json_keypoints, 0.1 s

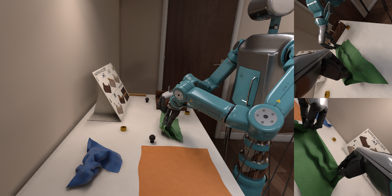R 508 -98 55, 24 0 -97, 94 24 23, 0, tips 15 38 125, 20 52 126, 3 52 126. L 499 91 59, 24 0 -97, -3 100 0, 0, tips 14 -38 125, 18 -51 126, 4 -52 125. Base. Camera 605 895 436, 0 -95 -30, -100 -2 4
{"right": {"points": [479.3, -97.6, 172.0, 498.2, -100.5, 53.2, 517.1, -95.7, 57.7], "thumb": [14.6, 38.3, 125.2], "index": [20.3, 52.1, 126.0], "middle": [3.2, 52.5, 125.6]}, "left": {"points": [469.6, 91.1, 175.1, 498.5, 101.4, 58.7, 499.1, 81.4, 58.8], "thumb": [13.7, -37.5, 125.4], "index": [18.2, -51.0, 125.6], "middle": [4.1, -51.8, 125.2]}, "base": [0.0, 0.0, 0.000]}

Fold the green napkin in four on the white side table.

{"right": {"points": [481.2, -97.7, 150.6, 506.2, -100.4, 32.9, 524.9, -96.1, 38.4], "thumb": [16.7, 58.9, 117.3], "index": [19.7, 39.8, 120.7], "middle": [4.1, 45.6, 122.2]}, "left": {"points": [469.6, 90.0, 161.6, 504.5, 100.0, 46.9, 505.1, 80.0, 47.0], "thumb": [16.6, -59.0, 117.1], "index": [19.4, -36.8, 119.5], "middle": [4.5, -45.9, 122.2]}}
